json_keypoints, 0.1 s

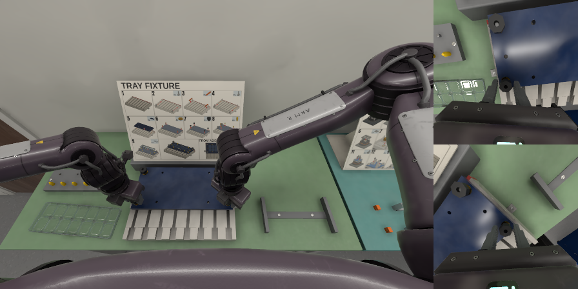R 326 -38 84, 0 0 -100, -65 -76 0, 34. L 328 279 83, 0 0 -100, -22 -98 0, 34. Base. Head 0 54. Camera 128 2 675, 58 0 -81, 0 -100 0
{"right": {"points": [326.6, -37.9, 203.5, 343.5, -17.6, 83.4, 308.6, -58.4, 83.6]}, "left": {"points": [328.6, 278.4, 203.2, 322.1, 252.2, 83.2, 333.8, 305.1, 83.3]}, "base": [0.0, 0.0, 0.000], "head": [0.000, 0.942]}

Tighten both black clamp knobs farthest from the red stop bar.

{"right": {"points": [326.9, -38.8, 204.0, 331.5, -12.0, 84.1, 320.7, -64.6, 83.9]}, "left": {"points": [328.8, 277.6, 204.4, 335.8, 251.5, 84.4, 320.3, 303.4, 84.5]}}
